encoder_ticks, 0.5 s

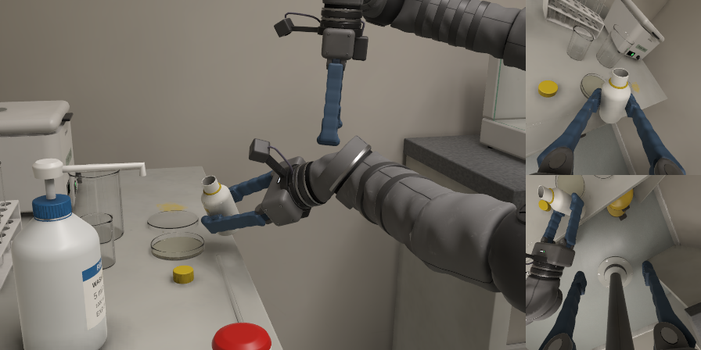R joints 106 36 -89 109 -118 119 -138, 479 -132 195, 5 -2 -100, -17 -99 2, 112. L joints 68 25 -85 102 27 -54 -69, 660 -71 73, 76 -51 -40, -32 -83 46, 43. Camera 600 792 384, -1 -96 -28, -100 1 0
3249,2461,1041,3284,701,3401,483,112,2821,2338,1077,3205,2350,1434,1264,43

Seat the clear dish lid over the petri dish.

3189,2416,984,3080,630,3316,468,112,2802,2436,1030,3390,2281,1187,1243,34
